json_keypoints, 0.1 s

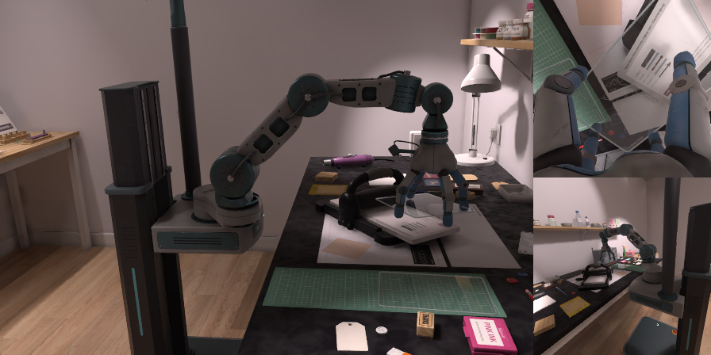R 628 -147 128, 0 -3 -100, 94 34 -1, 149, tips 0 -83 158, 110 0 150, 0 85 158, -70 0 164. Base. Camera 418 -1303 534, -15 95 -27, 99 15 -5
{"arm": {"points": [628.4, -143.9, 247.8, 548.9, -175.4, 128.6, 707.9, -118.7, 127.1], "thumb": [0.0, -83.2, 157.9], "index": [109.6, 0.0, 149.6], "middle": [0.0, 84.6, 158.1], "ring": [-70.5, 0.0, 164.2]}, "base": [0.0, 0.0, 0.000]}

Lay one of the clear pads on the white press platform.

{"arm": {"points": [639.0, -100.5, 242.7, 573.6, -142.0, 123.1, 707.2, -66.1, 122.4], "thumb": [0.0, -48.3, 160.9], "index": [109.4, 0.0, 149.8], "middle": [0.0, 23.5, 155.0], "ring": [-55.8, 0.0, 165.5]}}
